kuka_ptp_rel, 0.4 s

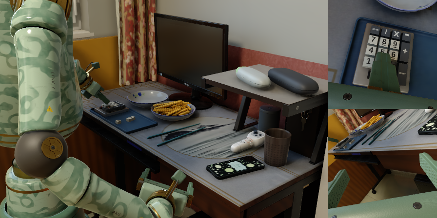R joints -13 37 -13 73 -57 75 -136, 317 -267 47, 50 86 -10, 82 -51 -27, 110. L joints 25 77 -86 117 -4 -61 -48, 323 413 54, 64 17 -74, 25 -97 -1, 0. Torso joints 387. Base. Camera -30 -1086 579, 36 87 -35, 92 -38 -1

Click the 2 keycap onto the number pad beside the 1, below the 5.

L: PTP_REL {A1 -0.47, A2 -0.96, A3 -0.11, A4 -1.44, A5 -0.98, A6 0.38, A7 0.61}
